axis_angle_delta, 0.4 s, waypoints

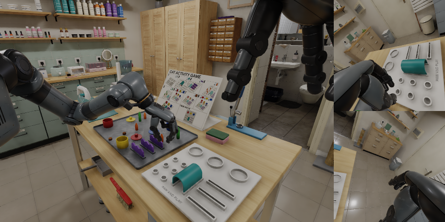R 649 -169 1264, 0 -1 -100, 100 0 0, 96, tips 17 -13 122, 29 106 123, 6 107 125, -18 107 121. L 546 202 986, 0 0 -100, -99 16 0, 14, tips 17 -32 123, 25 -63 124, 6 -63 124, -13 -40 66. Camera 493 -353 1319, 11 92 -38, 99 -12 -1

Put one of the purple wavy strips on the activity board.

right position: 0.0 0.0 0.0; rotation: -0.12 -0.68 -0.72 0.1
left position: -3.8 6.7 -1.3; rotation: 0.00 0.00 1.00 24.6; gripper: 2.1; thumb: -0.1 0.5 0.2; index: 0.0 -0.3 0.1; middle: 0.0 -0.3 0.1; ring: 0.0 0.0 0.1
